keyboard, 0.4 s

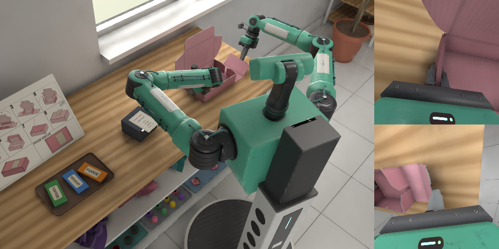R 360 1241 1626, -25 93 -26, 67 36 64, 0. L 93 1271 1383, -41 81 42, 71 -1 70, 9. Base. Camera 1293, 4 74 67, 100 -5 0

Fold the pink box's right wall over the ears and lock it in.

R> a17 r2 s17 k5 j5 L> x9
